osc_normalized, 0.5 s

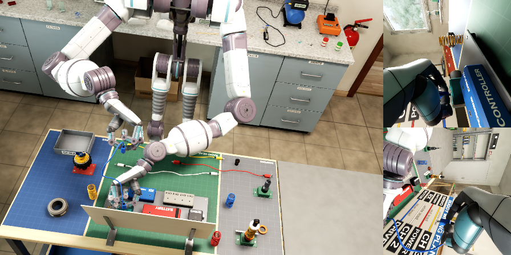R 781 -96 357, 82 -1 -57, 0 100 0, 2, tips 23 41 133, 27 71 136, 9 55 85. L 848 -94 72, 87 16 -47, -25 96 -14, 0, tips 23 -43 133, 27 -72 135, 9 -56 79. Base. Camera 1475 116 1293, -67 0 -74, -10 99 10

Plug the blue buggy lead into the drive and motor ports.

[0.000, 0.000, 0.000, 0.000, 0.000, 0.000, 1.00, 0.000, 0.000, 0.000, 0.000, 0.000, 0.000, 0.000, 0.000, 0.000, 0.000, 0.001, -0.039, 0.000, 0.000, 0.000, 1.00, -0.011, -0.002, -0.003, 0.000, 0.000, 0.000, 0.000, 0.000, 0.000, 0.000, 0.000, 0.000]
